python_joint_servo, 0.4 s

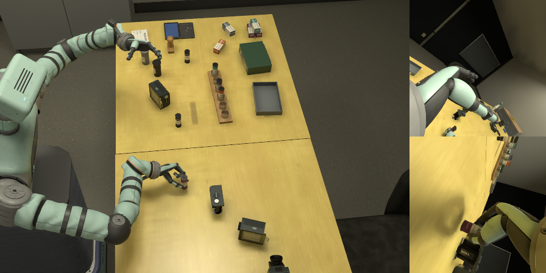R joints 83 33 -85 98 31 -90 59, 616 -40 781, 65 -52 -56, 63 78 1, 12, tips 13 22 105, 13 54 106, 6 38 53. L joints 32 69 13 117 123 -38 83, 512 233 1161, 4 -99 16, -100 -3 3, 81, tips 13 10 103, 18 -89 104, 3 -89 105. Torso joints 151. Camera 565 -933 2258, 8 59 -80, 99 -11 2
right.servo_j([1.443, 0.582, -1.483, 1.702, 0.549, -1.563, 1.028])
right.gripper.move(0.012)
right.move_thumb(0.013, 0.022, 0.105)
right.move_index(0.013, 0.054, 0.106)
right.move_middle(0.006, 0.038, 0.053)
left.servo_j([0.554, 1.196, 0.235, 2.047, 2.144, -0.659, 1.440])
left.gripper.move(0.081)
left.move_thumb(0.013, 0.010, 0.103)
left.move_index(0.018, -0.089, 0.104)
left.move_middle(0.003, -0.089, 0.105)
torso.move(0.151)

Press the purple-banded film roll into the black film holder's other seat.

right.servo_j([1.441, 0.529, -1.434, 1.477, 0.614, -1.615, 1.078])
right.gripper.move(0.000)
right.move_thumb(0.014, 0.033, 0.102)
right.move_index(0.014, 0.043, 0.102)
left.servo_j([0.552, 1.193, 0.234, 2.047, 2.144, -0.660, 1.437])
